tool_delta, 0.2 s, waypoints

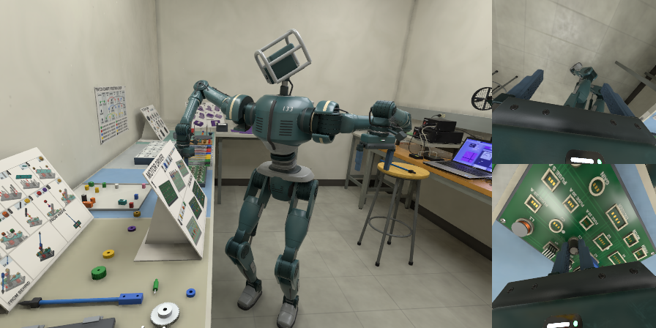R -309 451 1351, 0 100 0, 92 0 -40, 17. L 478 276 940, -1 100 0, -98 -1 -20, 110. Base. Camera 500, 1 29 96, 100 -5 0

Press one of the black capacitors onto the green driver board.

R500500501500500500514 L500500500 B500500500
